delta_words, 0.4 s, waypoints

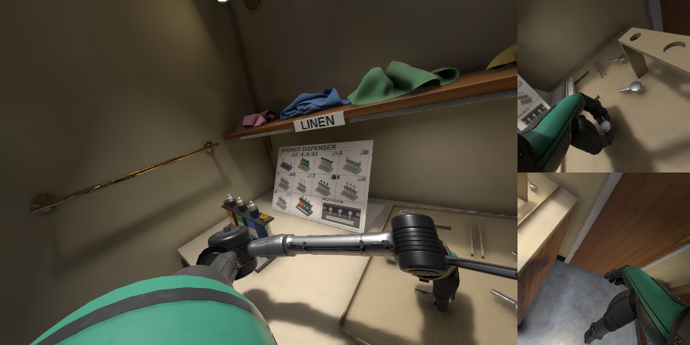R 371 345 -166, 0 100 0, 91 0 41, 96, tips 15 -12 123, 21 106 124, 4 106 125, -13 107 122, -28 104 102. L 243 411 288, 1 100 0, -71 0 -71, 19, tips 15 -30 124, 24 -64 125, 6 -63 125, -10 -40 65, -21 -39 58. Base. Head 67 9. Camera 439, -8 27 96, 96 27 0

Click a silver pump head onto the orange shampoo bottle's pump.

R right 0 L right 0 close 16t501482494i498510497m500510496r500500495l501499496 B500500500 E500500
